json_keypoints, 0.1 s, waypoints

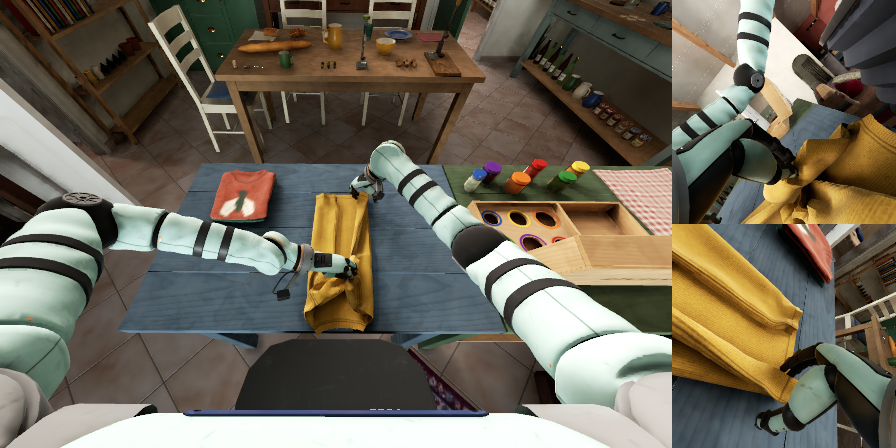R 612 -91 834, 2 -32 -95, 50 82 -27, 57, tips 13 5 104, 18 74 105, 3 74 105. L 333 -25 859, 0 -49 -87, -2 87 -49, 0, tips 12 -34 105, 18 -43 106, 3 -41 105. Base. Head 0 50. Camera 126 10 1393, 56 -1 -83, 0 -100 1
{"right": {"points": [608.9, -52.7, 947.7, 592.5, -122.8, 844.3, 630.9, -59.3, 823.8], "thumb": [12.7, 4.8, 104.3], "index": [17.8, 74.4, 105.2], "middle": [3.4, 74.4, 104.9]}, "left": {"points": [332.8, 33.1, 963.9, 333.1, -16.6, 854.2, 333.6, -34.0, 863.9], "thumb": [11.7, -33.7, 104.9], "index": [18.1, -43.0, 105.8], "middle": [2.6, -41.0, 105.1]}, "base": [0.0, 0.0, 0.000], "head": [0.001, 0.872]}

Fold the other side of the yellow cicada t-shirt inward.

{"right": {"points": [601.7, -66.0, 952.8, 593.2, -125.5, 842.1, 628.7, -58.6, 830.0], "thumb": [12.8, 4.8, 104.3], "index": [17.8, 73.7, 105.3], "middle": [3.4, 74.6, 104.8]}, "left": {"points": [333.0, 31.4, 965.1, 333.5, -16.6, 854.7, 333.9, -34.2, 864.1], "thumb": [18.3, -72.6, 80.3], "index": [14.7, -15.9, 89.7], "middle": [4.6, -28.4, 97.0]}, "base": [-0.4, 0.0, 0.000], "head": [-0.015, 0.873]}
